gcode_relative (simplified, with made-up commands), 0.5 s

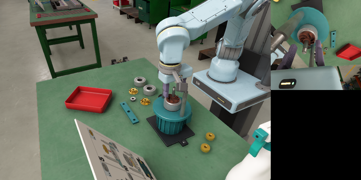R 603 225 998, -1 0 -100, 100 1 -1, 52. Camera 901 626 1364, -33 -74 -58, -90 43 -2

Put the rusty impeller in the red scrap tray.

G91 G1 X-4.2 Y-0.3 Z-18.8 A-0.2 B-0.1 C0.0 S52.3
